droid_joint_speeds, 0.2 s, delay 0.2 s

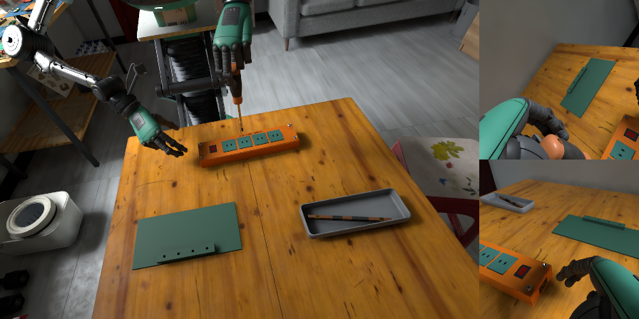R joints 34 51 -60 114 40 -35 61, 433 -36 741, -13 57 -81, 98 19 -3, 88, tips 15 -5 124, 24 98 125, 7 98 125, -10 40 66, -21 39 60. L joints 122 65 -116 131 63 -55 53, 461 147 931, 3 3 -100, -92 40 -2, 24, tips 14 -27 124, 23 -65 125, 6 -67 126, -10 -43 56, -21 -38 54. Torso joints 217. Base. Camera 969 127 1237, -64 1 -77, 13 99 -10

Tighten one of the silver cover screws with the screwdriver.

[0.21, -0.22, -0.21, -0.67, 2.33, 0.46, -2.08, 0.08, 0.000, 0.000, 0.000, 0.000, 0.000, 0.000, 0.000, 0.000, 0.000, 0.000, 0.000, 0.000, 0.000, 0.000, 0.000, -0.08, -0.89, 0.10, -0.40, 0.21, -0.96, 1.50, 0.90, 0.000, 0.000, 0.000, 0.000, 0.000, 0.000, 0.000, 0.000, 0.000, 0.000, 0.000, 0.000, 0.000, 0.000, 0.000, 0.003, 0.000, 0.000, 0.00]
